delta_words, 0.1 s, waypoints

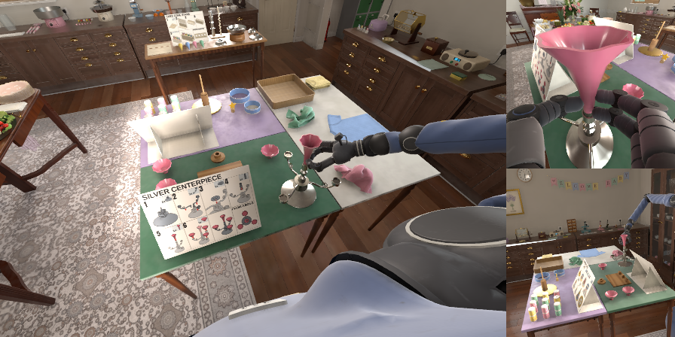R 212 626 587, -84 50 23, 29 5 96, 14, tips 0 -22 160, 15 15 160, -15 13 160. Base. Head -24 49. Camera 880, -2 76 65, 100 2 0

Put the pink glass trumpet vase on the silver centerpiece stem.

R right 0 close 13t500520487i500486493m500485492 B500500500 E503500
